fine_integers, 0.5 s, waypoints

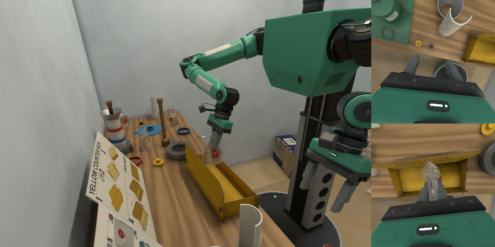R 495 23 192, 33 4 -94, 11 -99 0, 20. L 415 440 257, 30 2 -95, 5 -100 0, 69. Base. Camera 796 700 621, -25 -88 -40, -95 30 -8
49485,2259,19198,-30719,-1725,-5262,1956,41503,43999,25689,-30971,-754,-4721,6873,0,0,0

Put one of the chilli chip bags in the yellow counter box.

48905,15552,18646,-30791,-1073,-5388,1785,41511,43970,25693,-30970,-748,-4739,6873,-5,-6,-6
